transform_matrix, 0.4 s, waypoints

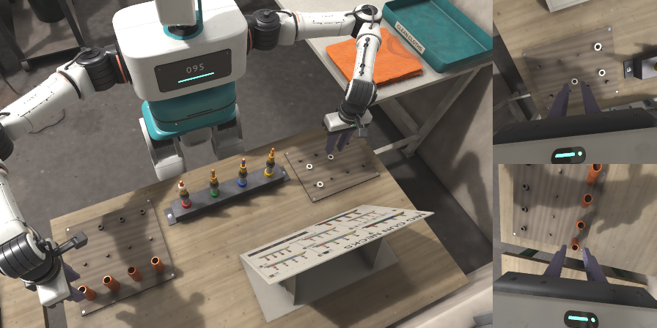R 521 -433 106, 0 0 -100, 99 14 0, 42. L 362 373 64, -1 0 -100, -8 -100 0, 29. Base. Camera 831 -149 991, -47 22 -85, 37 93 3
right matrix: -0.137 0.991 -0.002 0.521 0.991 0.137 0.000 -0.433 0.000 -0.002 -1.000 0.106; gripper: 0.042
left matrix: 0.997 -0.082 -0.005 0.362 -0.082 -0.997 -0.004 0.373 -0.005 0.005 -1.000 0.064; gripper: 0.029
base: 0.000 0.000 0.000

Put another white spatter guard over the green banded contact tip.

left matrix: 0.997 -0.080 0.000 0.363 -0.080 -0.997 -0.004 0.374 0.000 0.004 -1.000 0.013
